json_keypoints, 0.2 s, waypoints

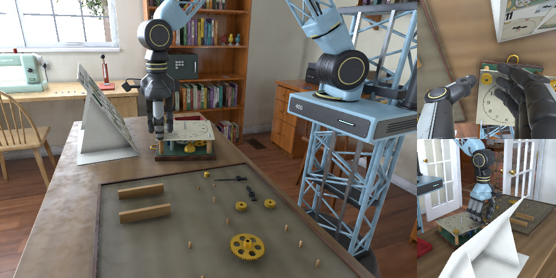R 692 -108 104, 0 0 -100, -32 -95 0, 37, tips 0 -31 175, 30 29 178, 0 29 178, -30 29 178. Base. Camera 912 663 396, -42 -83 -38, -89 45 2
{"arm": {"points": [692.4, -108.6, 224.2, 700.9, -81.6, 104.2, 683.0, -135.3, 104.2], "thumb": [0.0, -30.9, 175.4], "index": [30.3, 28.7, 178.0], "middle": [0.0, 29.1, 178.5], "ring": [-30.3, 28.7, 177.9]}, "base": [0.0, 0.0, 0.000]}

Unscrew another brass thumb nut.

{"arm": {"points": [692.4, -108.4, 224.1, 712.4, -87.5, 104.1, 672.0, -128.6, 104.1], "thumb": [0.0, -30.9, 175.3], "index": [30.3, 28.3, 178.0], "middle": [0.0, 29.9, 178.5], "ring": [-30.3, 28.8, 177.8]}, "base": [0.1, 0.0, 0.001]}
